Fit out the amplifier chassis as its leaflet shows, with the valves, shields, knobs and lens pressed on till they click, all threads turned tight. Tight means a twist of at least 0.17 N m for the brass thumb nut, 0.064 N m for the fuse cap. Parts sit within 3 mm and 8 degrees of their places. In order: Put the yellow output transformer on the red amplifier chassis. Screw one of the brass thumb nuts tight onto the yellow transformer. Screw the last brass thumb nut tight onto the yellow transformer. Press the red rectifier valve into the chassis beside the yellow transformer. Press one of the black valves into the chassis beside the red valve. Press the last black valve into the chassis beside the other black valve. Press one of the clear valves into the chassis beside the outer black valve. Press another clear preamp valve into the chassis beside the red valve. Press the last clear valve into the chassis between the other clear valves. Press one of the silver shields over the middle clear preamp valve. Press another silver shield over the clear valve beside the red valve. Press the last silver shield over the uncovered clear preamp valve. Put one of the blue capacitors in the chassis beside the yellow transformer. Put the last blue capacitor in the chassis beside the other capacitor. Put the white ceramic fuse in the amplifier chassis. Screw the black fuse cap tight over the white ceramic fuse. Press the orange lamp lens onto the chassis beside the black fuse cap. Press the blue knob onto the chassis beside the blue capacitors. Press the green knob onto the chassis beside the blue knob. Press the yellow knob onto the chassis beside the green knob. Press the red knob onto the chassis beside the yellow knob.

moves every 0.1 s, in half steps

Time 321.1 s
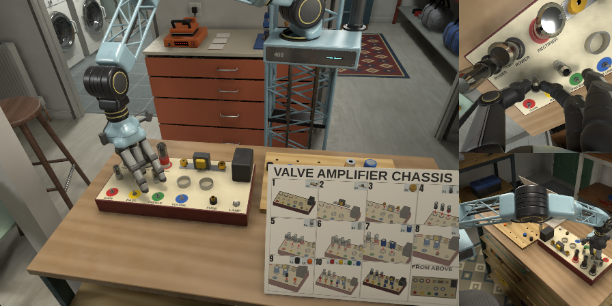C538 R421652432505600494572493431013t500481674i530597676m500517676r470596676e460528529

R503538500
R501504498500500500500
hold
hold
hold
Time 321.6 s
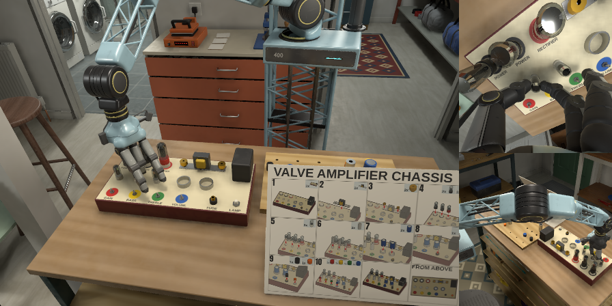C538 R421651432505600494572493431013t500481674i530597676m500517676r470596676e460528529

hold
hold
R503508500501500498500
hold
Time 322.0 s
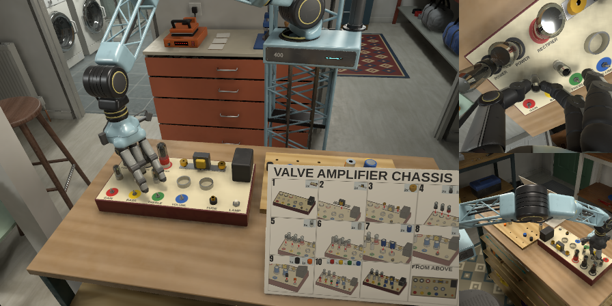C538 R421651432505600495572492431013t500481674i530597676m500517676r470596676e460528529

hold
R504506498t500522490m500465483r500499500
R504502498t500508498m500487496
R503500500t500499500m500499500r500501500
Rm500500499r500501500
R503500500t500500499m500500499
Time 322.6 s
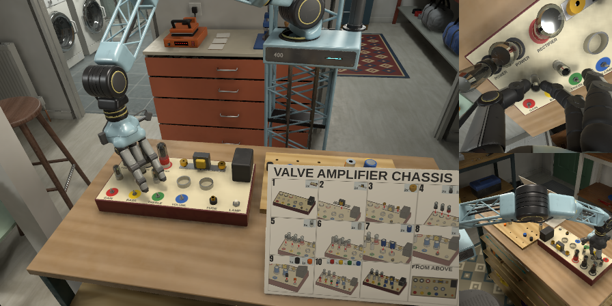C538 R421651432506600495572492431018t500478675i530597676m500519677r470596676e460528529

R503498500t500500499m500500499
R503484500t500498499m500502500
R506468499t500493500i500509495m500507500r500509495
R520450498t500487501i500516491m500512501r500517490
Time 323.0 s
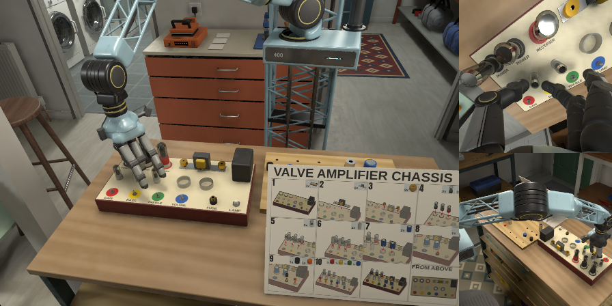C538 R422646432505600495572492431026t500474674i530602674m500524677r470600673e461525530

R541446494t500487501i500516490m500513501r500517490
R573460489t500491501i500513491m500509501r500516490e511470512
R600482487i500510492r500512491e513472506
R611494486i500510492r500509493e517472501
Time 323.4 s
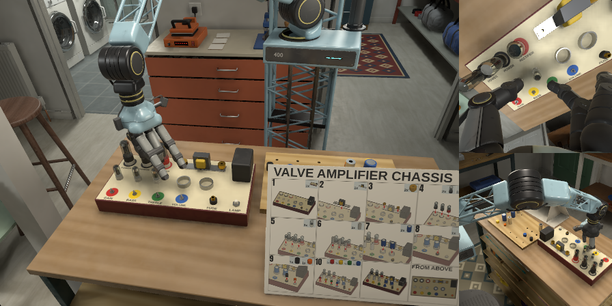C538 R438639430505600495572493431047t500464675i530619662m500534678r470620661e466516530

R611494486500500500500i500507494e520472498
R612492487r500503497e519474495
R612492487i500502498e521476493
R611492486r500501499e522476492
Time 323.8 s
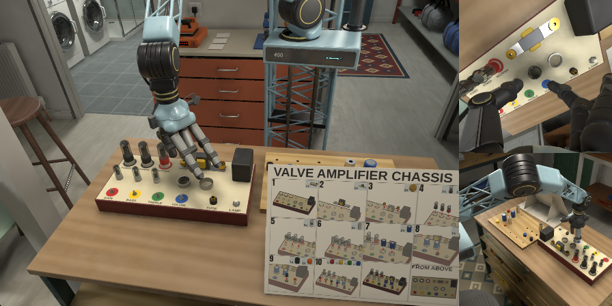C538 R461637427505600495572493431048t500463676i530624657m500535678r470621660e473507527

R611494486e522478489
R611494486r500505496e522480489
R614494486e523482487
R614494486r500502498e524482486
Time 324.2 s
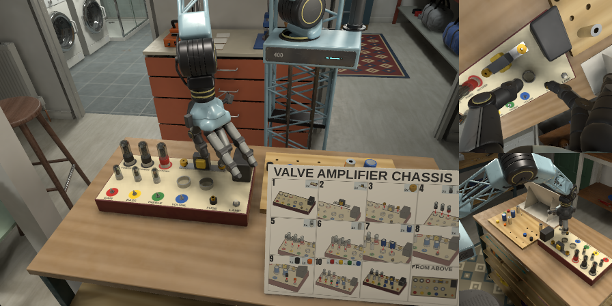C538 R484635425505600495572493431048t500463676i530625657m500535678r470625657e482500521

R611492486e526482487
R611494486e524484486
R612494487e527486486
R611494486e528486484
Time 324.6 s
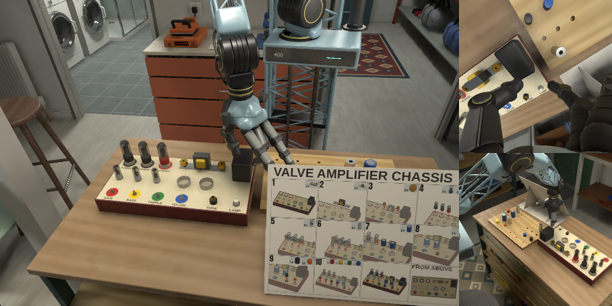C538 R507634422505600495572493431048t500463676i530625657m500535678r470625657e492495515

R611498486502500501500e528490481
R602516487
R588540489
R552564493
